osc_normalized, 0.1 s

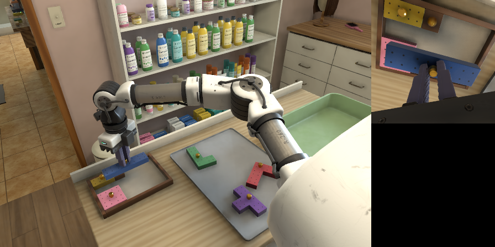R 811 142 110, -1 -1 -100, 51 -86 0, 13. Base. Camera 167 295 668, 71 -42 -57, -53 -84 -5

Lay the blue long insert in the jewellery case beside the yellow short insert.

[0.024, 0.048, -0.067, 0.000, 0.000, 0.000, 1.00, 0.000, 0.000, 0.000]
